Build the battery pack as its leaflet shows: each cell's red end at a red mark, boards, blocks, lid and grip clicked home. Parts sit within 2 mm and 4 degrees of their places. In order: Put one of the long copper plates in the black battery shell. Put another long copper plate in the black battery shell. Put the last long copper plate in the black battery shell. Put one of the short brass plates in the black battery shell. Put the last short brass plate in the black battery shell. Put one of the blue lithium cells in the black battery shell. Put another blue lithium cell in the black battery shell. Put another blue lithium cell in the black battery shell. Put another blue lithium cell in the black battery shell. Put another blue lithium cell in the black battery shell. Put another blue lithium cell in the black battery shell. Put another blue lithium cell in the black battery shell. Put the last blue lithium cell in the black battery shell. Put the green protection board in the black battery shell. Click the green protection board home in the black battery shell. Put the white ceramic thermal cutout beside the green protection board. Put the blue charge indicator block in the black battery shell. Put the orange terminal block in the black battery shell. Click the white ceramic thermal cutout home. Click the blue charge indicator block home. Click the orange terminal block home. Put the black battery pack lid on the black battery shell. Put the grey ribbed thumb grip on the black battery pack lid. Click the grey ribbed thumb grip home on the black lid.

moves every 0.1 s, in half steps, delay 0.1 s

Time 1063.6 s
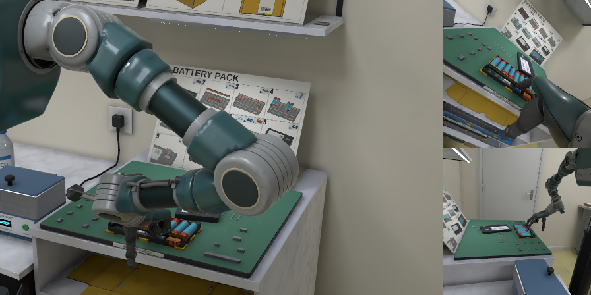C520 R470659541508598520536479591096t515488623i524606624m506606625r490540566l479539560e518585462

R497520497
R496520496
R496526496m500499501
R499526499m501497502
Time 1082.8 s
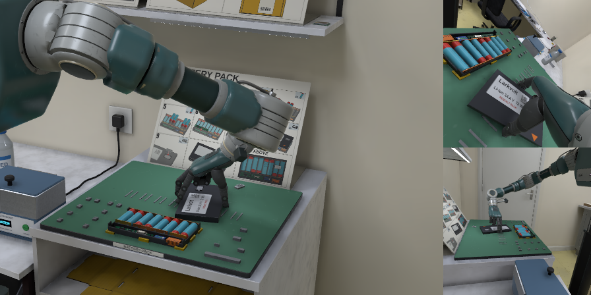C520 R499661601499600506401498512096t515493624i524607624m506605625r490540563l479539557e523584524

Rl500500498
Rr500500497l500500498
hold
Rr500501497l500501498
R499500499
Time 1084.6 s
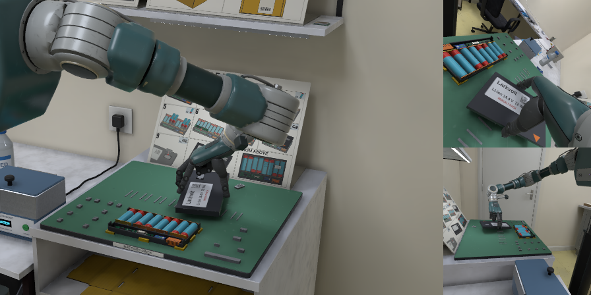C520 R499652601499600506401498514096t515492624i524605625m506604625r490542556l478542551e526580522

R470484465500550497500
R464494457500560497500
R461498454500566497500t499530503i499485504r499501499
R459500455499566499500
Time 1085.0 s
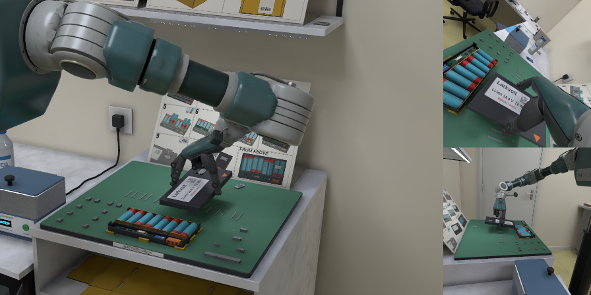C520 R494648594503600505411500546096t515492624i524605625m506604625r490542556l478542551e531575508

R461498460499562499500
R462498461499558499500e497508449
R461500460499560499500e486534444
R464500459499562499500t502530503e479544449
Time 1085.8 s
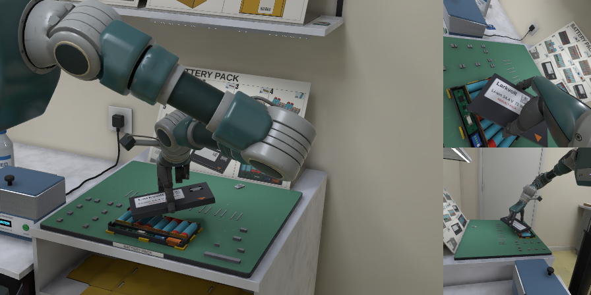C520 R478648575506600499487502599096t514491624i524605625m506604625r490543556l478542551e527583487

R470500468497554497500
R477502474497540497500
R483502482497528497500
R491504489499516499500t503530503
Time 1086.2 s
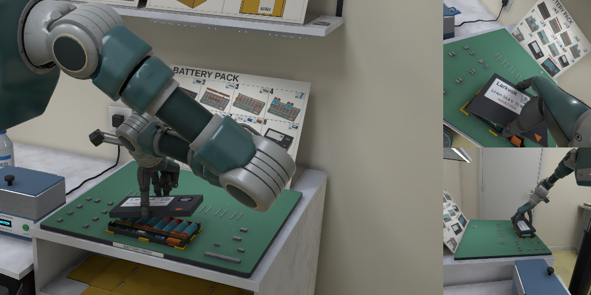C520 R472648568505600496527502596096t514491624i524605625m506604625r490543556l478542551e519595485

R494504495
hold
R496502499499500499500
hold
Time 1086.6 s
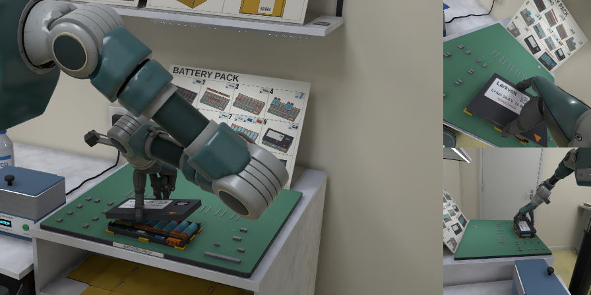C520 R471649566505600495534503594096t515491624i524605625m506604625r490543556l478542551e518598485

hold
hold
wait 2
R504510498508500515500
R508522500513502528500
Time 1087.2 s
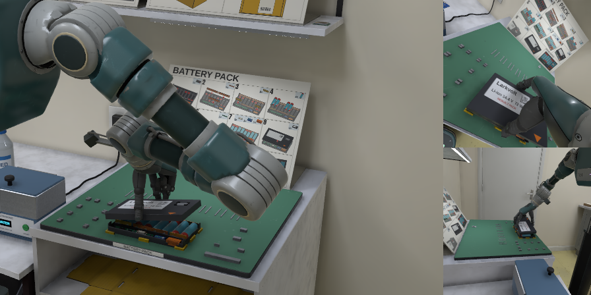C520 R470649566505600495534503594096t516491624i524605625m506604625r490543556l478542551e517598486

R507520498510502522500
R501514499505500510500
R499510501
R497506500t500530503
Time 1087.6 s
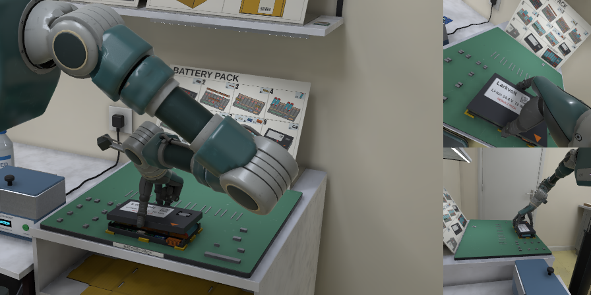C520 R472653567491600501534502594096t516491624i524605625m506604625r490543556l478542551e520592480

R497504500
R499504499
R501502496501500501500
R504500496
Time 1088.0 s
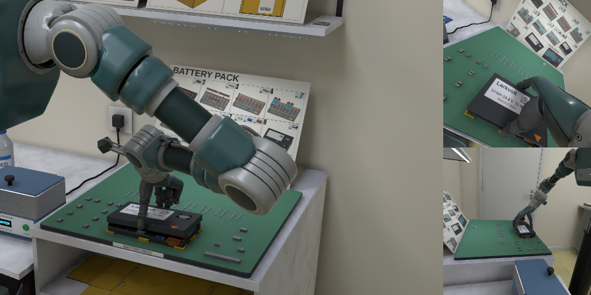C520 R472654567491600501534502594096t515491624i524605625m506604625r490543556l478542551e520593480

R504502498502502504500
R501504499502502504500
R498502493
R495500490503500500500
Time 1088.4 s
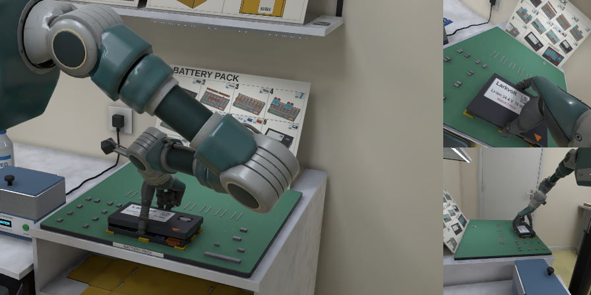C520 R472655566488599502535502594096t515491624i524605625m507604625r490543556l478542551e521591478

R495502490504500498500
R495504493507500498500
R497506497507500498500
R496508499505500497500
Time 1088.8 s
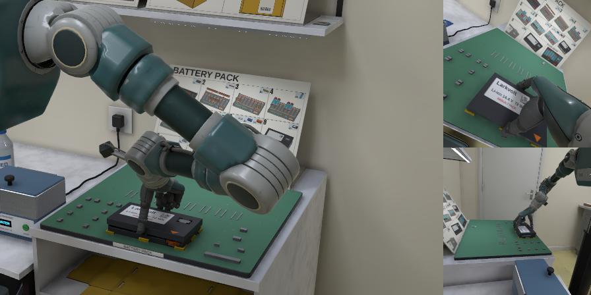C520 R472656565488599506535499594096t515491624i524605625m506604625r490543556l478542551e520591476

R496508502
R497508503
hold
R497504500
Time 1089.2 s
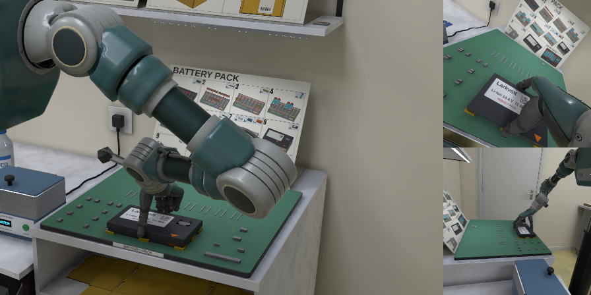C520 R472657566490599508535496594096t515491624i524605625m506604625r490543556l478542551e519592476

hold
hold
R497508500t500535502i499484504m500483501e504496504
R497512500t500538502i499482504m500481501e503498503
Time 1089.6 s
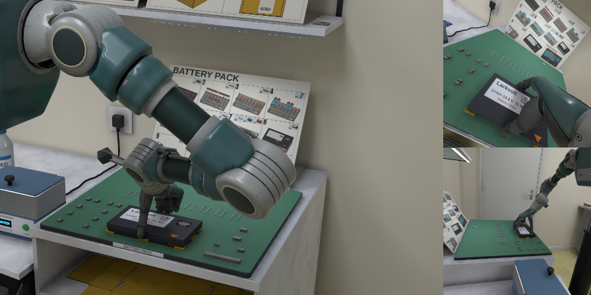C520 R472658566490599508535496594096t515491624i524605625m506604625r490543556l478542551e519592476

R499516499t501539502
R499520499
R500522500i499481504
R500520500t501542501i499480504m500481500
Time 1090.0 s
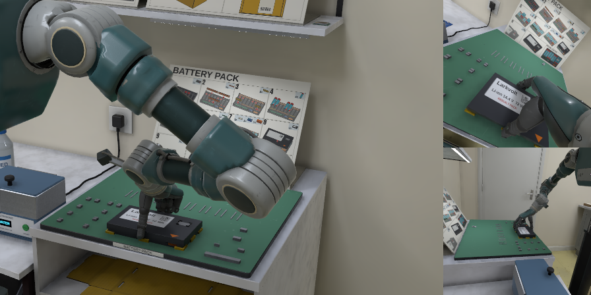C520 R472658566490599509535495594096t515491624i524605625m506603625r490543556l478542551e519592476

R499512501t501543501
R499506501t501542501
R499502501t501540501i499481504m500482500
R499500501t501538502m500482501
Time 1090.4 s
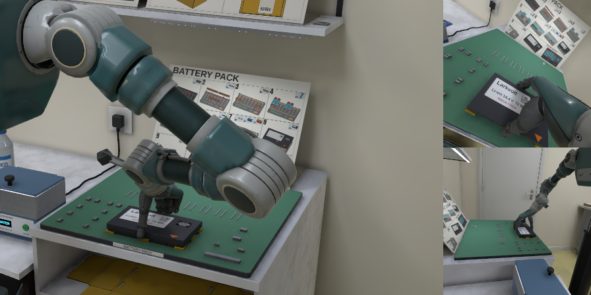C520 R471658565490599508535496594096t515492624i524605625m506604625r490543556l478542551e519592476

R499500501t501537502i499482504
R499500501m500483501
hold
Rm500482500
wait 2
R499500501t500519503i499491503m500491501
R499498501t500501500i500500501m500500501
R499496501t500499500i500501500m500501500
R499494501t500499500i500501500m500501500
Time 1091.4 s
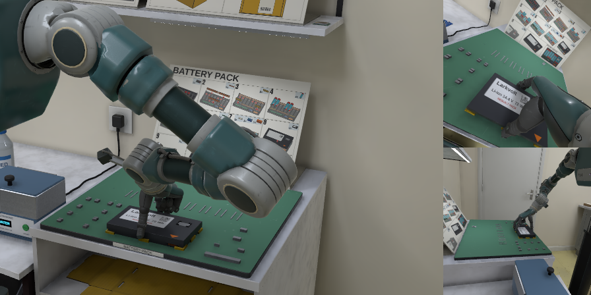C520 R472658566490599508535496594096t515490623i524606624m506605626r490543556l478542551e519592476

R497492500t500499500i500502499
R497488500
R499476499
R499470499r500500501
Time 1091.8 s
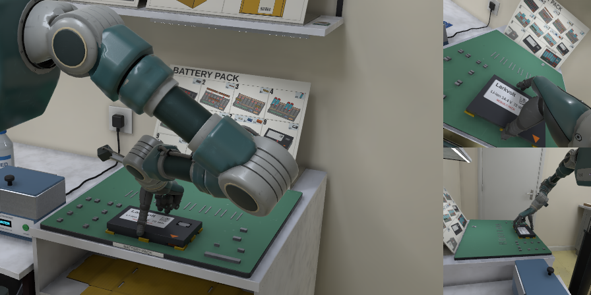C520 R472656566490599508535496594096t515488623i524604625m506606626r490543556l478542551e520591476

R496480499t500499500i500503499r500499502l500500503
R496494499i500502499m500501500r500498506l501498505
Rr500499504l501497506
Rr500499506l501499503
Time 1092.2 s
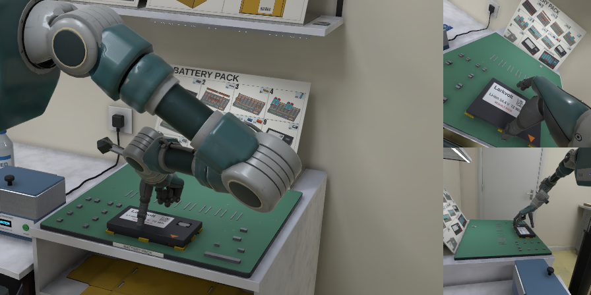C520 R472652566490599508535496594096t515487623i524606624m506606626r490541560l478541554e521590476

Rr500499505l500500502
Rl500500502
Rr500500501
Ri499500500m500493500
Ri496500500m499469495
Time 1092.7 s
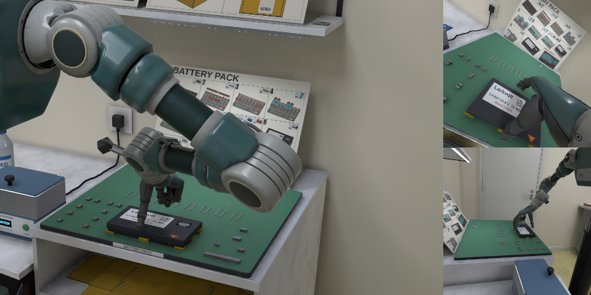C520 R472652566490599508535496594096t515487623i524606624m506606626r490540565l478540558e521590476

Ri493500500m499446475r500500501l501499501
Ri493500500m500448458
Rm500470456
Rm500492475
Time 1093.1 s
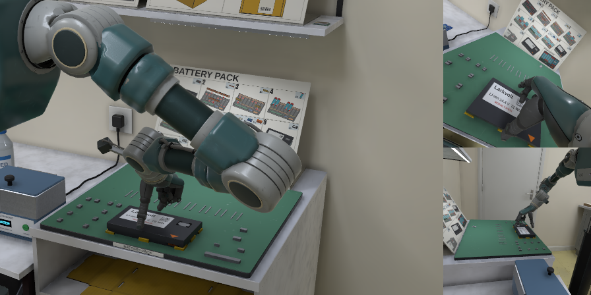C520 R472652566490599508535496594078t515488623i518606624m505554603r490540566l479539559e521590476

Ri499500500m501497492
Rm501499496
R497496500t500507502i500497501
R497490500t500513501i500492501m500500497
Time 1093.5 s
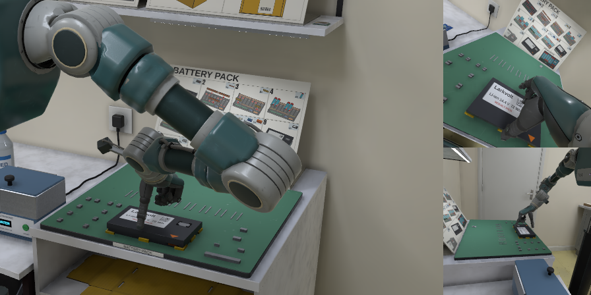C520 R472652566490599508535496594072t515488623i515605624m506543577r490540566l479539559e521590476

R500480503500498500500t500515500i500489501
R508472512500494500500t500511497i500488499
R517468526499488499500t500509492i500488491
R532476548499476499500t500511485i500486484
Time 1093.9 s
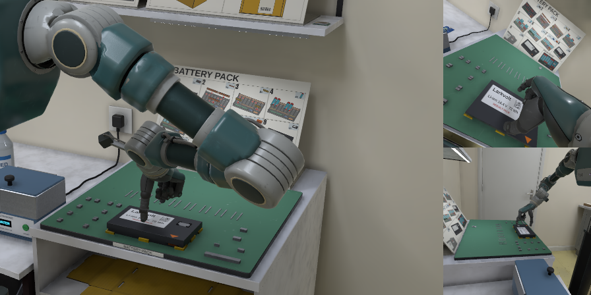C520 R472648567490599508533496594050t515503623i515593625m506543574r490540566l479539559e522588477

R547488564498468496500t501510485i501489484
R557496578498462496500t501511490i501490491
R560498583498458496500t501512495i501490497
R563496586500458497500t501510499
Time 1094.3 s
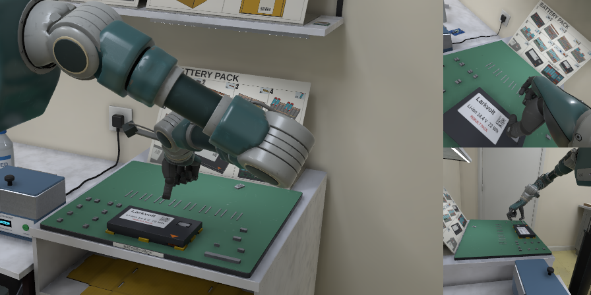C520 R482645580491600504511497599029t517516608i516577608m506543574r490540566l479539559e527582485

R561496585500458497500t500503500i501495500
R561498585501456496500t500499500i501496500
R560498583501456496500t500498500
R560496583503458494500t500502500i500498500
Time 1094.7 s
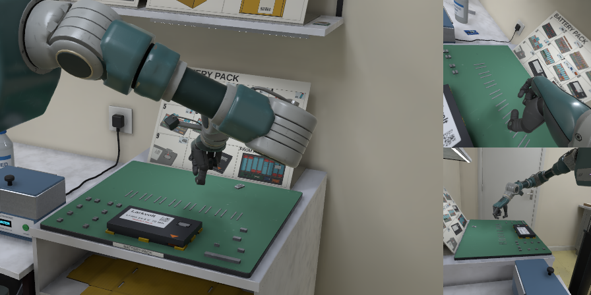C520 R497645599493600500479499598017t517524607i517568608m506543574r490540566l479539559e529580499

R560496583503458494500t500504500
R557498581503458494500t500502499i500498499
R552498577503460494500t500504498i501495498m500500497r500500498l500501498
R546500566501464496500t500500499i500499500m500501500r500500501l500501500
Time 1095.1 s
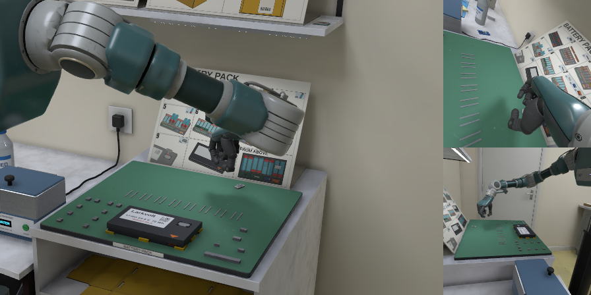C520 R511645617497600499449499586014t517526607i517566608m506543574r490540566l479539559e525583518

R540498552501472496500t500501501i499502501m500500501r500500501l500500501
R527498535503480497500t500500501i499503501r500500501
R518498525503486497500
R509498511
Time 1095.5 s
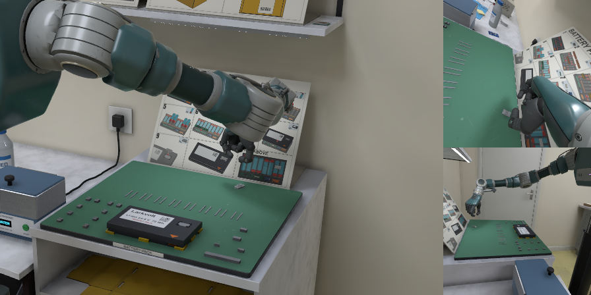C520 R520645630499600500432499573013t517527606i517566608m506543574r490540566l478539560e518582537

R502498504500498497500
hold
hold
hold
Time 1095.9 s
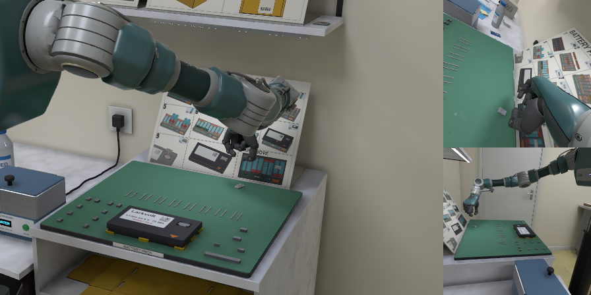C520 R522645632500600500429500571013t517528606i517566608m506543574r490540566l478539560e516582541

R497504497
R497516497e499512507
R497532497e499528507
R499544499e495540509
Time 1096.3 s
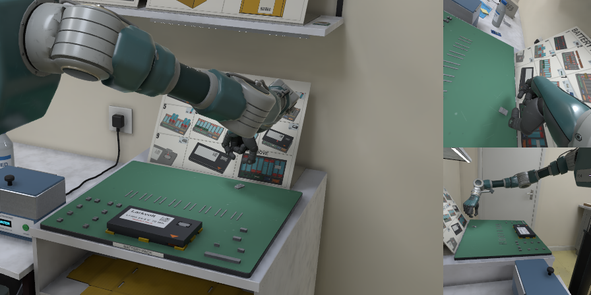C520 R521648632500600500429500571013t517528606i517566608m506543574r490540566l478539560e516583541

R499544499e492542509
R497536497e496538507
R497530497e499534504
R497526497e500534503
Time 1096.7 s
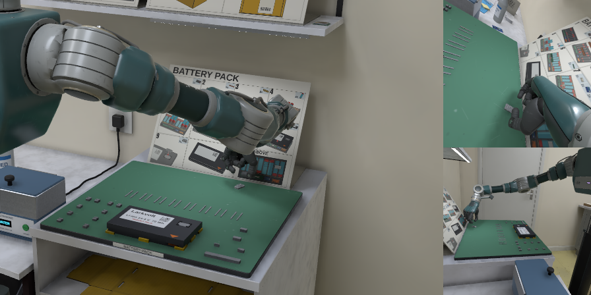C520 R522657632500600500429500571013t517528606i517566608m506543574r490540566l478539560e515591542

Re503524503
hold
R496496499
hold
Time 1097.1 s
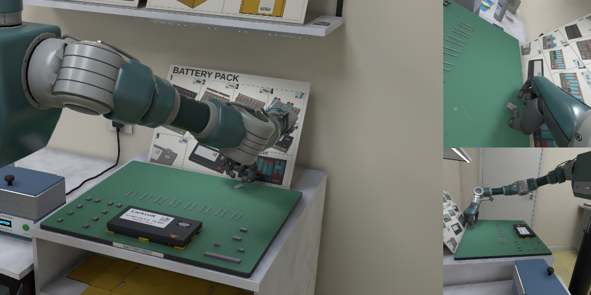C520 R522660632500600500429500571013t517528606i517566608m506543574r490540566l478539560e516596541

hold
R501502496
R504504493
R501508493
